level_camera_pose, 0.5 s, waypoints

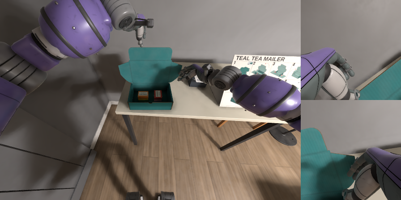R 167 341 457, -68 67 28, 28 -12 95, 30, tips 15 25 124, 21 69 125, 4 70 125, -12 71 122. L -39 177 516, 7 90 42, -15 43 -89, 32, tips 15 -23 124, 21 -70 125, 4 -71 125, -13 -71 122. Base. Head 0 50. Camera 518, 0 77 64, 100 0 0
R542585364432567528528488595030t500500500i500500500m500500500r500500500 L490544379507590542485543411032t500500500i500500500m500500500r500500500 B500500500 E500500

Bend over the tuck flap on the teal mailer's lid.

R557579379421550536536489593032t500498500i500501501r500501500 L490544379507590542485543411033i500500501
